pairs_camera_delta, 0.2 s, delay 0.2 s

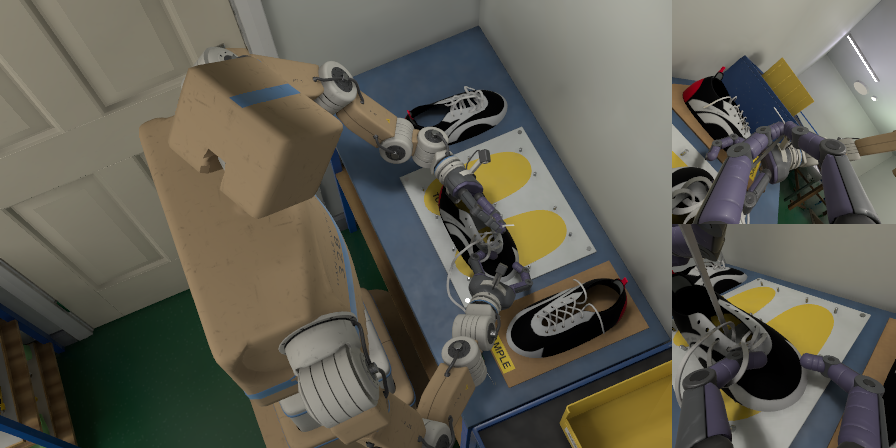R 355 71 1707, 41 -56 72, 89 42 -17, 34, tips 0 -26 130, 0 25 131. L 315 5 1597, 50 70 -51, -63 -11 -77, 0, tips 0 6 147, 0 -5 147. Base. Camera 1660, -12 -41 -90

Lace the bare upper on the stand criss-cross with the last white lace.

R: position x=+1 y=+1 z=+4 rotation rx=-0.5 ry=+0.5 rz=+0.2 grip=+1 thumb thumb_x=+0 thumb_y=-1 thumb_z=+2 index index_x=+0 index_y=+0 index_z=+0 | L: position x=+0 y=-3 z=+1 rotation rx=+5.0 ry=-3.4 rz=+3.9 thumb thumb_x=+0 thumb_y=-20 thumb_z=-11 index index_x=+0 index_y=+31 index_z=-19
